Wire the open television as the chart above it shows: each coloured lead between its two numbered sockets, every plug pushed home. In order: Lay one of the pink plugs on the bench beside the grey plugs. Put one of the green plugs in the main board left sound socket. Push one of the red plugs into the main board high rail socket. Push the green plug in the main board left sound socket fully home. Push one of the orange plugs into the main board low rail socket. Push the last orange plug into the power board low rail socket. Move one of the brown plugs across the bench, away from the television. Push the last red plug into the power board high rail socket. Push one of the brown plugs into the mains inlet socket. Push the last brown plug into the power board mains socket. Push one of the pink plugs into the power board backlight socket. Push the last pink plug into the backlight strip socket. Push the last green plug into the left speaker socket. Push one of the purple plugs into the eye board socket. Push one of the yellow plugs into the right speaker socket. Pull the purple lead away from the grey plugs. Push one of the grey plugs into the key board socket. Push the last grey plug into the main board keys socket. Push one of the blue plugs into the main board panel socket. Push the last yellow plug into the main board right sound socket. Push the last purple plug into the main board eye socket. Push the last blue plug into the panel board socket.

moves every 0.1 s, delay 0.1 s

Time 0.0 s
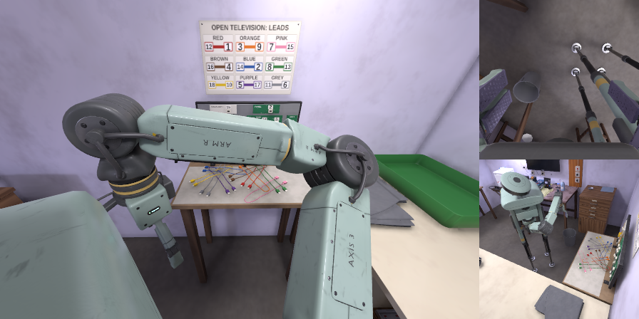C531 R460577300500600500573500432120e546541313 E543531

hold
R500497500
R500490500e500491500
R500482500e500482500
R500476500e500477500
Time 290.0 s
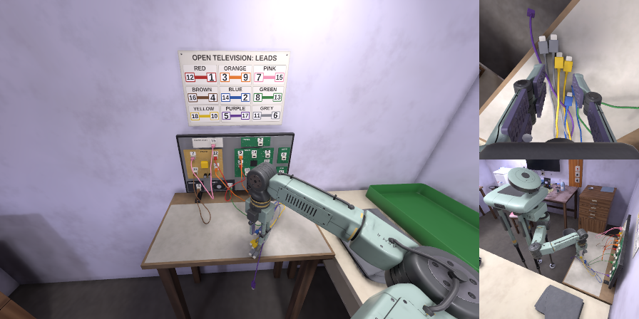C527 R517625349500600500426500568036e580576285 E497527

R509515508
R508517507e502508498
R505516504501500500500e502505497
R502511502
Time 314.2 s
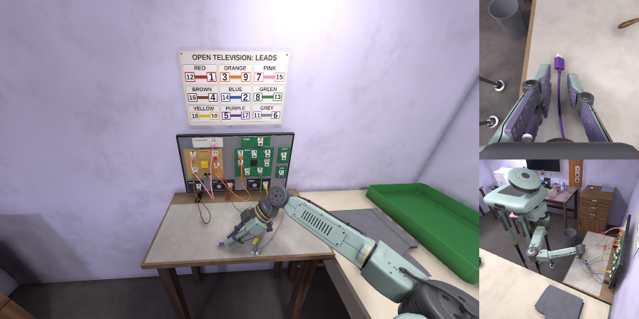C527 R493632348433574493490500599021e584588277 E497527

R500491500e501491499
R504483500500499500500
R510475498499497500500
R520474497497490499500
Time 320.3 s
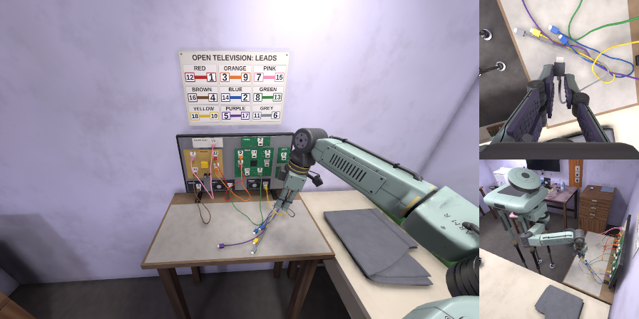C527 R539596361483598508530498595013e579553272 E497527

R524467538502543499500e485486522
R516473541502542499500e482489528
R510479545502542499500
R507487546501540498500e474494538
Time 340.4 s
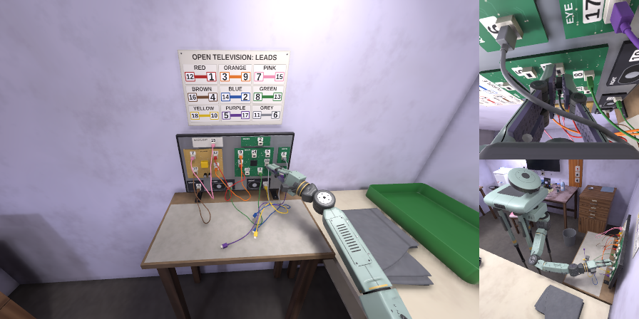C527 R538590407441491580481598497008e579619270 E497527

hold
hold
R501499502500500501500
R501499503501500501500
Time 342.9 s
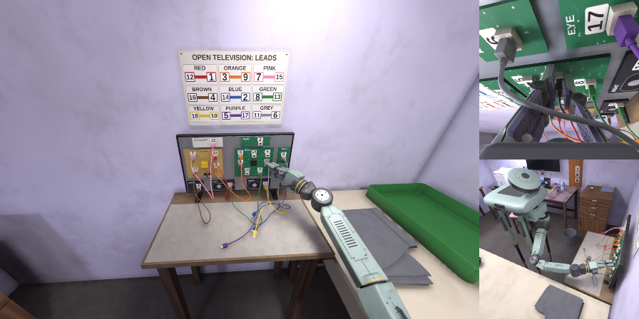C527 R538590410442491581481598498008e578617273 E497527

hold
hold
hold
hold
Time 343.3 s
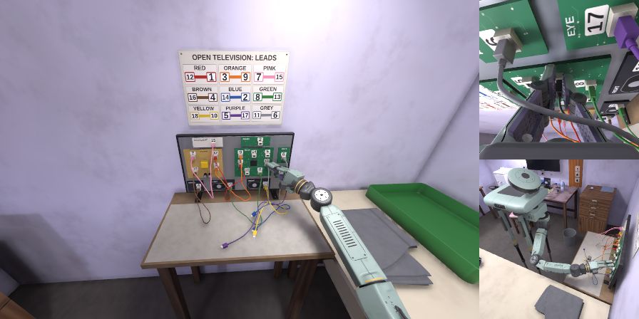C527 R538590411442490581481598498008e578618273 E497527

R498499507500500501500
R498499506
R499499504
R498499503501501500500
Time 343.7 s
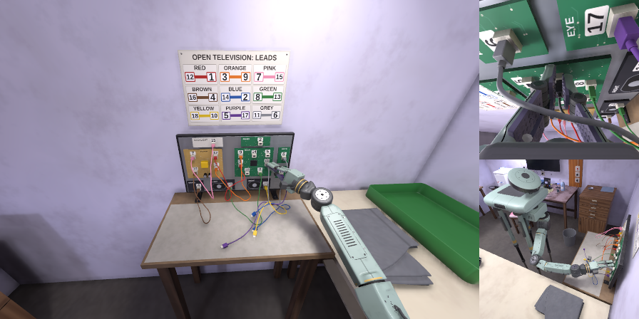C527 R538590411441490580480598497008e578618274 E497527

hold
hold
R500500500500500500500
hold
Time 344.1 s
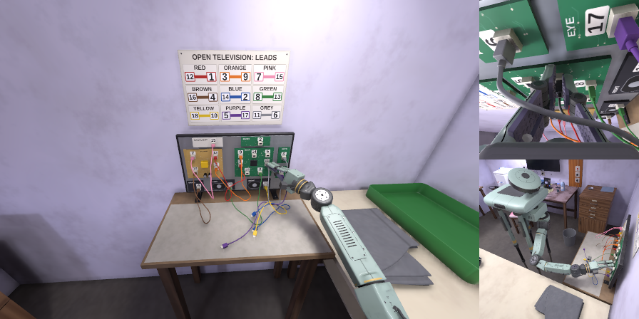C527 R538590411442490580481598498008e578618274 E497527

hold
hold
R500500500500500500514
hold
R500500500
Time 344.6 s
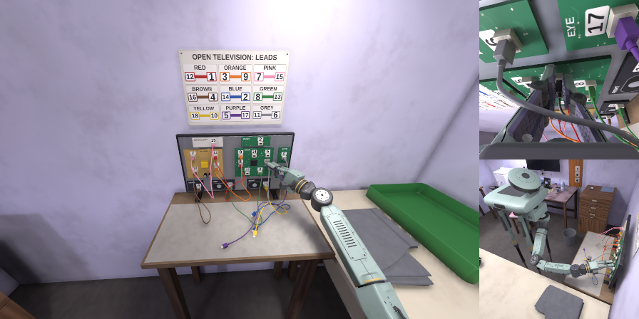C527 R538590411442490581481598498009e578618273 E497527

hold
hold
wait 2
R501500498
R503499496
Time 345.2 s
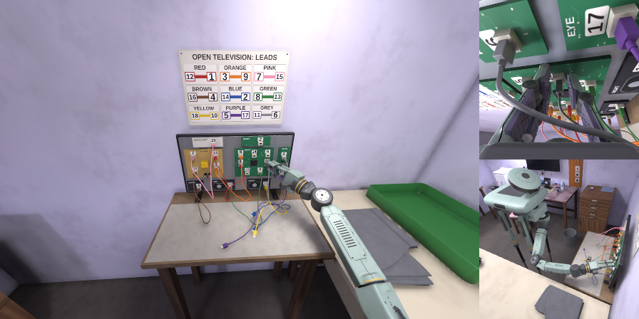C527 R538590411442490581481598498022e578618273 E497527

R507498490
R510496483
R510491477
R508484475500500498500
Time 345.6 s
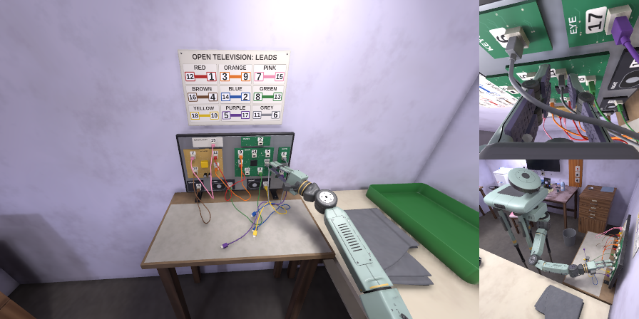C527 R541589406442490581481598498022e579619269 E497527

R506480473501498491500e513479479
R504479472502496483500e515469479
R503482471503495473500e515460481
R502486471503494465540e514452482
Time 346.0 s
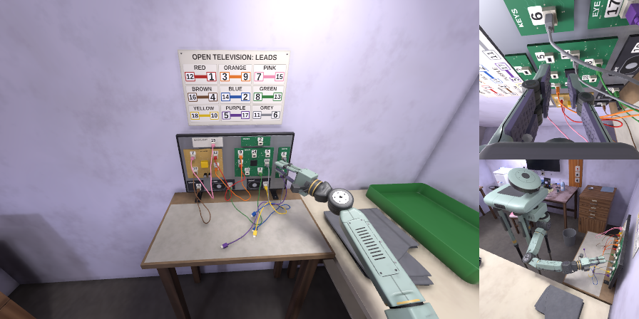C527 R543582395439496579493600499022e584611260 E497527

R501490473501492461540e511446486
R500494476498490461540e507442491
R498497480496489462540e502440499
R498499482494489462540e498442500
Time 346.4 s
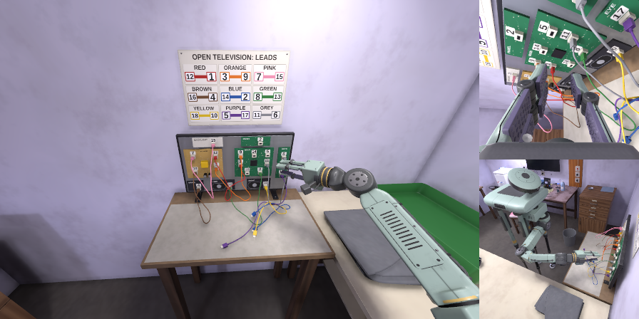C527 R544578383438529572545589503035e589589254 E497527

R496501482493490462537e493438503
R494503482491492463500
R489510480489493466500
R483517478487493471500
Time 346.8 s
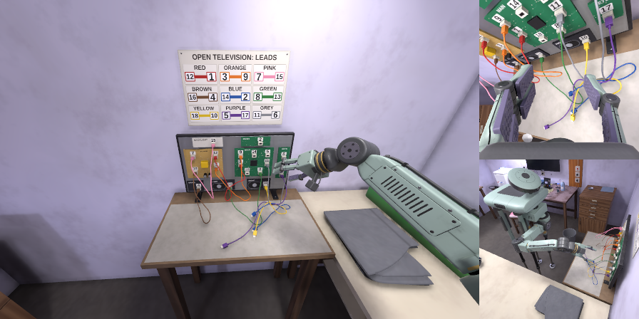C527 R542578376455567560585552505070e587563254 E497527

R476527475485494476500e489476517
R472532474483496480500e495499527
R471534474483497483500e495504532
R471533476484498484500e493504535
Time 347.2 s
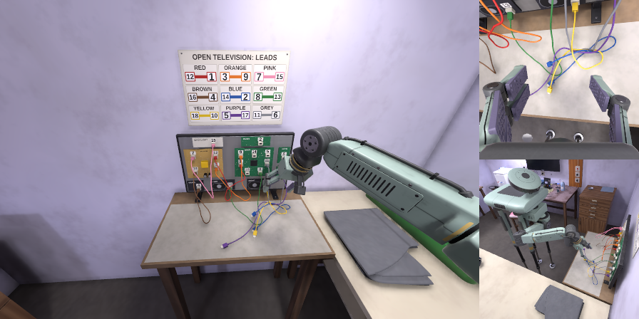C527 R533588365480589540598519506080e582553260 E497527

R478525481488499488500e493502528
R484518487491499491500e493498521
R492509493
R496503497498500499500
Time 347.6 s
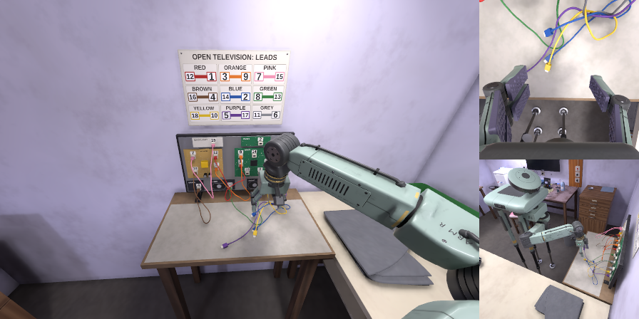C527 R524599357497597523600501506080e580553272 E497527

R500501499499500500500
hold
R500500501500499500460
R499501502499495500460
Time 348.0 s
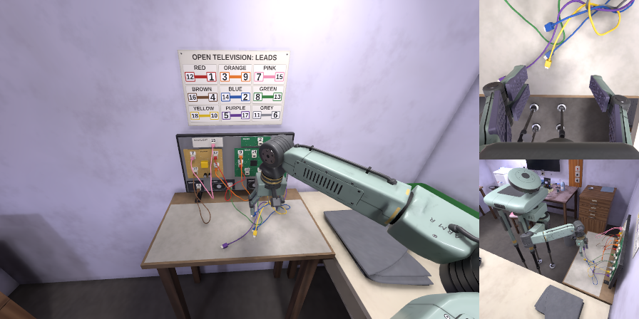C527 R523600356499598521600500506080e579553273 E497527

R497503505499488500460
R495506509498477500460
R494508513497467500460e498518520
R493510515497461499464e495517524
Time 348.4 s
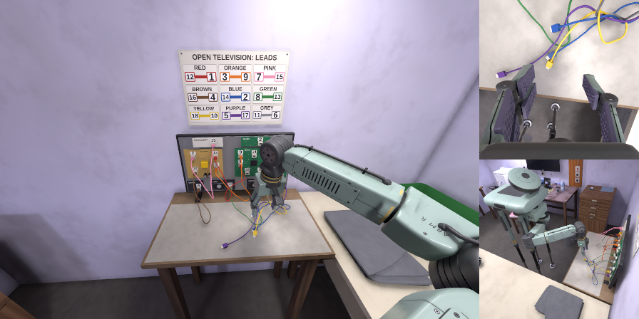C527 R522602359495598519597500525058e579556276 E497527

R492511516498458498500e493518526
R491511516498455497500e490517529
R491511516498456497500e488514528
R491510515499456497500e486511528
